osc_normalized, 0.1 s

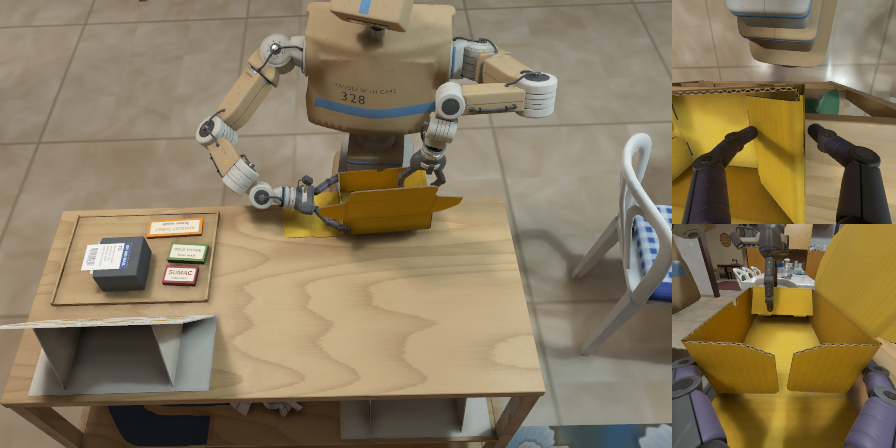R 407 -58 882, -13 96 -24, 99 14 0, 126, tips 0 -89 135, 0 89 136. L 349 129 887, 3 -18 -98, -14 97 -18, 58, tips 0 36 146, 0 -39 147. Base. Camera 1399 56 2163, -58 -9 -81, -10 99 -4

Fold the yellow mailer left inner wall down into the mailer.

[0.000, 0.000, 0.000, 0.000, 0.000, 0.000, -1.00, 0.000, 0.000, 0.000, 0.000, 0.000, 0.000, 0.003, 0.006, -0.005, 0.012, -0.004, 0.002, 0.12, 0.000, 0.000, 0.000, 0.000, 0.000, 0.000, 0.000, 0.000, 0.000]
